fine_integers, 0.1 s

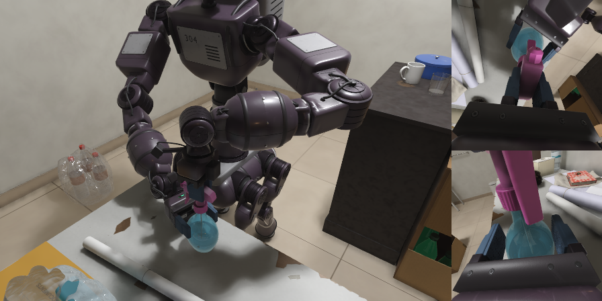R 609 339 77, 23 97 -5, 97 -23 0, 74. L 609 343 184, 1 1 -100, -99 -14 -1, 22. Camera 1020 724 663, -67 -50 -55, -60 80 0
60899,33861,7656,-14191,-11244,-13532,7418,60905,34334,18360,-23665,20499,-48,2210

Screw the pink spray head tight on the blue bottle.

60924,33922,7543,-14207,-11331,-13468,6475,60905,34333,17960,-20481,23687,-72,1267
